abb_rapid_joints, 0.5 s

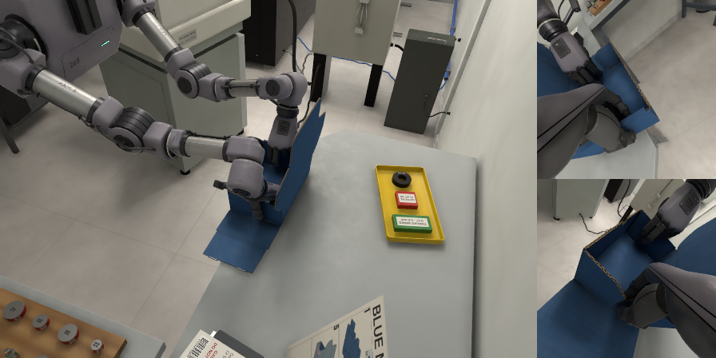R joints 56 -10 40 23 -88 -84, 665 -101 822, 11 -14 -98, -1 99 -14, 13, tips 16 41 123, 21 53 125, 5 83 126, -14 81 122, -32 66 111. L joints 47 -11 63 16 -104 -72, 614 122 846, -1 23 -97, -9 97 23, 23, tips 16 -35 123, 23 -72 125, 5 -75 124, -12 -43 55, -28 -40 51. Torso joints 390. Base. Camera 982 -754 1695, -29 64 -71, 91 42 1
T_ROB_R: MoveAbsJ [56.4,-9.6,40.5,23.0,-88.1,-84.2], vmax, fine, tool0;
T_ROB_R: g_MoveTo 12.6;
T_ROB_R: Set_thumb [16.3,40.5,122.8];
T_ROB_R: Set_index [20.9,53.1,125.2];
T_ROB_R: Set_middle [5.0,83.2,126.2];
T_ROB_R: Set_ring [-13.8,80.8,122.3];
T_ROB_R: Set_little [-31.9,65.6,111.0];
T_ROB_L: MoveAbsJ [47.1,-11.1,62.5,16.0,-104.0,-72.4], vmax, fine, tool0;
T_ROB_L: g_MoveTo 23.3;
T_ROB_L: Set_thumb [15.5,-35.3,123.4];
T_ROB_L: Set_index [22.8,-72.2,125.0];
T_ROB_L: Set_middle [5.0,-74.9,123.8];
T_ROB_L: Set_ring [-11.8,-43.2,55.5];
T_ROB_L: Set_little [-27.7,-40.0,50.8];
Set_torso [390.4];
Set_base [0.0,0.0,0.0];

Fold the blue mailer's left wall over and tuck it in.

T_ROB_R: MoveAbsJ [55.6,-9.9,40.1,22.0,-88.3,-84.3], vmax, fine, tool0;
T_ROB_R: g_MoveTo 0.4;
T_ROB_R: Set_thumb [19.8,62.6,112.3];
T_ROB_R: Set_index [19.9,35.4,117.0];
T_ROB_R: Set_middle [5.0,94.5,128.6];
T_ROB_R: Set_ring [-13.3,80.9,122.2];
T_ROB_R: Set_little [-32.3,66.0,110.8];
T_ROB_L: MoveAbsJ [48.1,-14.5,58.4,6.5,-102.8,-72.7], vmax, fine, tool0;
T_ROB_L: g_MoveTo 16.2;
T_ROB_L: Set_thumb [15.5,-37.7,122.5];
T_ROB_L: Set_index [23.0,-77.4,125.1];
T_ROB_L: Set_middle [5.0,-78.1,124.3];
T_ROB_L: Set_ring [-11.7,-43.3,56.2];
T_ROB_L: Set_little [-27.6,-40.0,51.5];
Set_base [-0.2,-0.1,0.0];
